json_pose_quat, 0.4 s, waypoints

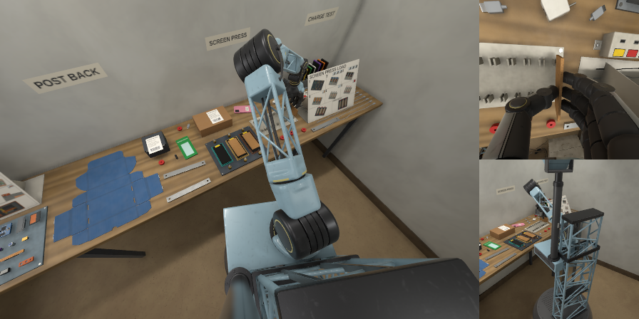R 819 -269 88, 8 -19 -98, 35 -91 21, 0, tips 0 -12 176, 30 11 178, 0 11 177, -30 11 178. Base. Camera 8 194 805, 52 -7 -85, -14 -99 0
{"arm": {"position": [0.819, -0.269, 0.088], "rotation": [0.103, 0.978, 0.179, 0.021], "gripper": 0.000, "thumb": [0.000, -0.012, 0.176], "index": [0.030, 0.011, 0.178], "middle": [0.000, 0.011, 0.177], "ring": [-0.030, 0.011, 0.178]}, "base": [0.000, 0.000, 0.000]}

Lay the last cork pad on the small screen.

{"arm": {"position": [0.749, -0.142, 0.103], "rotation": [0.140, 0.974, 0.176, 0.029], "thumb": [0.000, 0.001, 0.170], "index": [0.030, 0.003, 0.175], "middle": [0.000, 0.006, 0.175], "ring": [-0.030, 0.005, 0.175]}}
